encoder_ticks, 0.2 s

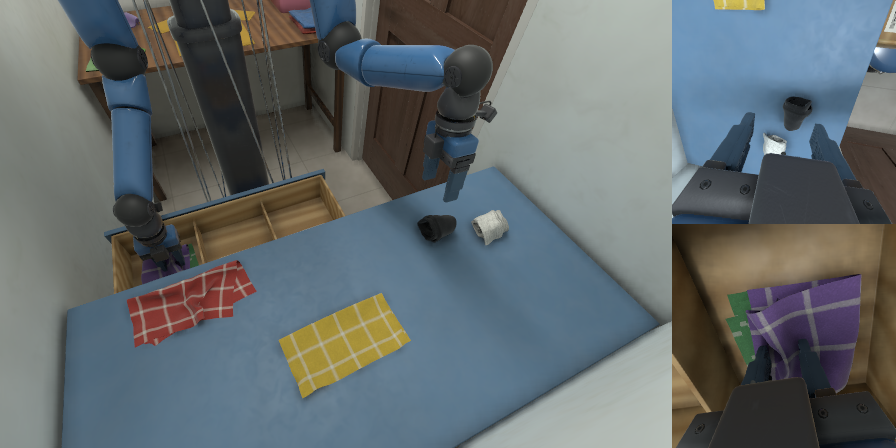R joints 19 -12 67 0 -55 -19, 268 -281 655, 0 0 -100, 0 -100 0, 36. L joints 15 12 98 4 -101 -109, 522 322 958, 16 -2 -99, -98 8 -16, 70. Torso joints 789. Base. Camera 865 -81 1444, -55 27 -79, 41 91 2
2268,1909,2814,2050,1423,1830,36,2222,2179,3167,2088,898,809,70,789,0,0,2048

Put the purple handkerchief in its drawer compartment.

2268,1909,2814,2050,1423,1830,27,2222,2179,3167,2088,898,809,70,789,0,0,2048
